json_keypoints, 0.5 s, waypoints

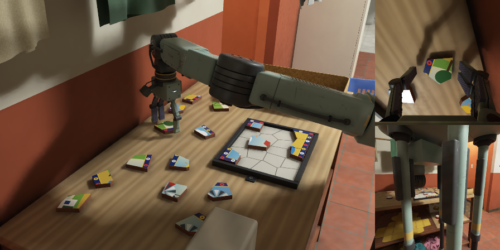R 715 -413 24, 0 0 -100, 56 -83 0, 90. Base. Camera 703 617 560, -4 -88 -47, -100 5 0
{"arm": {"points": [715.2, -413.5, 143.8, 684.2, -368.2, 23.8, 746.1, -458.8, 23.7]}, "base": [0.0, 0.0, 0.000]}

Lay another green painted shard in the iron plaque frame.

{"arm": {"points": [715.2, -413.6, 143.6, 693.2, -381.3, 23.6, 737.1, -445.8, 23.6]}}
